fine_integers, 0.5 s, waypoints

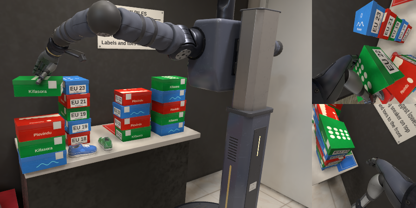R 424 -267 365, 7 -11 -99, 85 53 0, 96, tips 15 -25 116, 21 118 116, 4 120 117, -12 119 113, -27 112 96. L 432 643 342, 8 56 -83, -95 28 10, 96, tips 14 16 120, 21 -110 121, 4 -107 125, -12 -107 121, -28 -103 103. Base. Camera -664 855 508, 78 -57 -23, -58 -81 4
42413,-26661,36528,14673,26525,-925,9600,1464,-2521,11563,2099,11836,11586,417,11964,11694,-1221,11937,11343,-2724,11226,9644,43171,64348,34152,-15608,21593,5941,9600,1447,1599,12013,2112,-11032,12067,420,-10748,12471,-1178,-10689,12130,-2783,-10301,10302,0,0,0

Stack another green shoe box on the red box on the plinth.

42361,-26711,36540,14674,26524,-919,9600,1457,-2538,11552,2093,11853,11586,420,11981,11689,-1244,11940,11332,-2777,11410,9432,39794,66072,26714,-19018,19373,6909,9503,1060,711,12169,2088,-10388,12273,438,-9811,12581,-1122,-10046,12269,-2798,-10385,10286,0,0,1
